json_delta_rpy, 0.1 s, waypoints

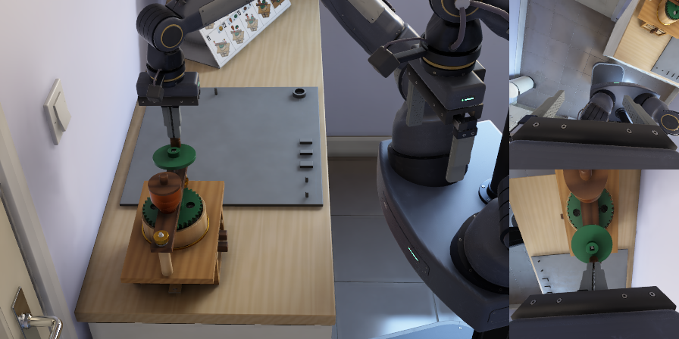R 559 -244 244, 1 0 -100, 96 -28 1, 2. L 268 220 493, 0 0 -100, 0 -100 0, 110. Base. Camera 653 864 1070, -17 -74 -65, -97 25 -4

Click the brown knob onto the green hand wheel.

{"right": {"position": {"x": 0.5, "y": 2.0, "z": 4.0}, "rotation": {"roll": 0.5, "pitch": 0.8, "yaw": 0.5}, "grip": 0.06}, "left": {"position": {"x": -0.7, "y": -0.1, "z": -0.2}, "rotation": {"roll": 0.0, "pitch": -0.1, "yaw": 0.0}}, "base": {"forward": 0.8, "left": 0.1, "turn_left": 0.0}}
